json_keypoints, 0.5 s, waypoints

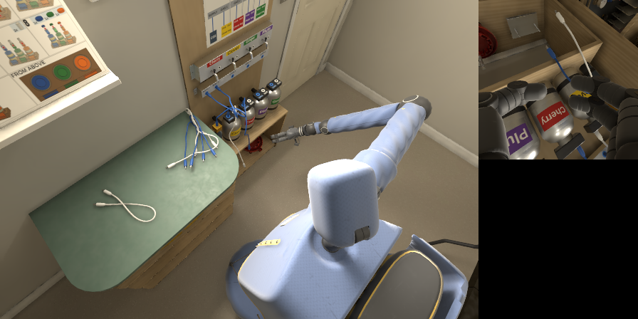R 585 -590 640, 63 49 -61, -8 82 57, 30, tips 0 -27 159, 15 26 160, -15 26 160. Base. Camera 152 232 1950, 32 -36 -88, -69 -72 5
{"arm": {"points": [510.2, -648.4, 713.5, 587.3, -610.5, 626.0, 583.4, -569.4, 654.8], "thumb": [0.0, -27.1, 158.5], "index": [15.2, 25.6, 160.3], "middle": [-15.2, 25.8, 159.9]}, "base": [0.0, 0.0, 0.000]}

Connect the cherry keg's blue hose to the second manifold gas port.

{"arm": {"points": [501.6, -630.5, 670.7, 584.1, -595.7, 587.0, 554.5, -555.6, 589.4], "thumb": [0.0, -27.2, 158.6], "index": [15.2, 24.8, 160.2], "middle": [-15.2, 25.9, 159.8]}, "base": [0.1, 0.0, 0.000]}
